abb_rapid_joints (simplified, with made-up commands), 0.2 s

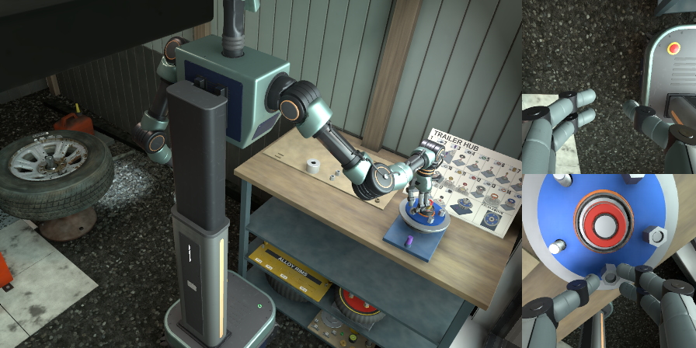R joints 7 52 79 47 -93 119, 420 -574 992, -6 -6 -100, -61 -79 8, 19, tips 0 -19 145, 12 16 146, -12 19 146. L joints -32 8 72 0 -41 89, 104 331 659, -2 12 -99, -8 -99 -12, 30, tips 0 24 145, 12 -23 147, -12 -23 147. Torso joints 886. Base. Camera -887 -794 2028, 64 45 -62, 61 -79 6
T_ROB_R: MoveAbsJ [7.0,51.9,79.2,47.4,-93.0,119.2], v10, fine, tool0;
T_ROB_R: g_MoveTo 18.9;
T_ROB_R: Set_thumb [0.0,-18.7,144.7];
T_ROB_R: Set_index [11.5,16.0,145.8];
T_ROB_R: Set_middle [-11.5,18.7,146.4];
T_ROB_L: MoveAbsJ [-32.1,8.4,72.1,0.2,-41.2,89.4], v10, fine, tool0;
T_ROB_L: g_MoveTo 29.5;
T_ROB_L: Set_thumb [0.0,24.0,145.4];
T_ROB_L: Set_index [11.5,-22.7,146.7];
T_ROB_L: Set_middle [-11.5,-22.7,146.7];
Set_torso [885.9];
Set_base [0.0,0.0,0.0];

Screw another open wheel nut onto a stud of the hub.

T_ROB_R: MoveAbsJ [3.5,53.9,82.5,49.0,-89.8,94.1], v80, fine, tool0;
T_ROB_R: g_MoveTo 21.8;
T_ROB_R: Set_thumb [0.0,-19.4,144.8];
T_ROB_R: Set_index [11.5,18.4,146.0];
T_ROB_R: Set_middle [-11.5,19.7,146.4];
T_ROB_L: g_MoveTo 29.7;
T_ROB_L: Set_thumb [0.0,24.3,145.5];
T_ROB_L: Set_index [11.5,-23.0,146.8];
T_ROB_L: Set_middle [-11.5,-23.0,146.8];
Set_base [-0.1,0.0,0.0];
